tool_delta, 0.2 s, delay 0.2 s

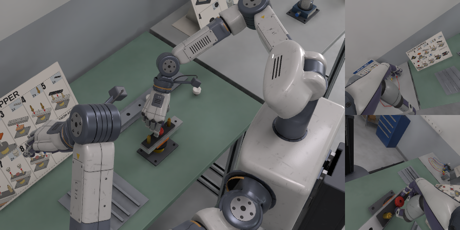R 36 1320 1049, 1 100 1, -32 1 -95, 21, tips 15 22 124, 15 72 126, 6 43 74, -10 40 66, -21 39 59. L -176 887 620, 0 100 0, 87 0 -49, 96, tips 15 12 123, 21 -106 124, 4 -106 125, -13 -107 122, -28 -104 102. Base. Camera 1435, 5 76 64, 100 -6 0

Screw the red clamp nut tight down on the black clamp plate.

R499501503499499400499t500500500i500500500m500500500r500500500l500500499 L499499500500500500500 B500500500
